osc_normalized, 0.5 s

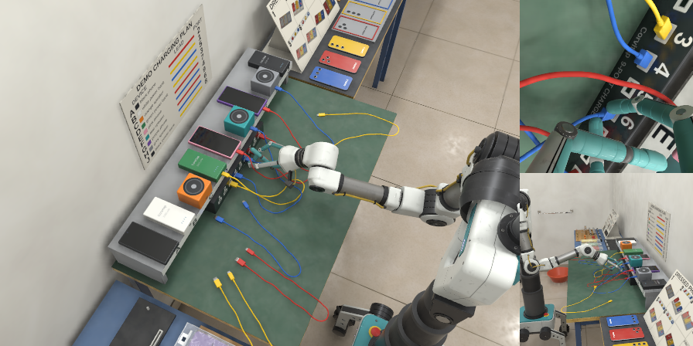R 672 -256 37, 82 0 -58, 58 0 82, 39, tips 0 53 154, 9 2 197, -14 -5 196. Base. Camera 223 572 1385, 25 -49 -83, -90 -44 -1

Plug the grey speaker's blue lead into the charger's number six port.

[-0.040, -0.016, -0.020, 0.000, 0.000, 0.000, 0.73, 0.000, 0.000, 0.000, 0.000, 0.000, 0.000, 0.000, 0.000, 0.000, 0.000, 0.000, 0.000]
